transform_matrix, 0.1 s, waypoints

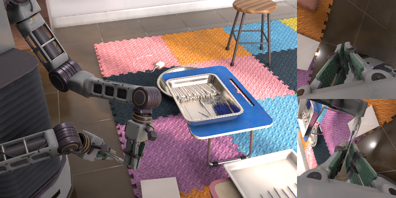R 495 145 414, 6 66 -75, -9 -74 -66, 8. L 600 148 415, -3 -44 -90, -10 -89 44, 4. Camera 1121 -551 1252, -45 70 -56, 86 52 -3
right matrix: 0.993 -0.095 0.064 0.495 -0.113 -0.741 0.661 0.145 -0.015 -0.664 -0.747 0.414; gripper: 0.008
left matrix: 0.994 -0.101 -0.029 0.600 -0.103 -0.891 -0.442 0.148 0.019 0.443 -0.896 0.415; gripper: 0.004

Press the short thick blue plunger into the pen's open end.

right matrix: 0.992 -0.097 0.080 0.503 -0.126 -0.741 0.659 0.143 -0.005 -0.664 -0.747 0.415; gripper: 0.000
left matrix: 0.994 -0.101 -0.049 0.608 -0.112 -0.888 -0.445 0.146 0.001 0.448 -0.894 0.414; gripper: 0.000
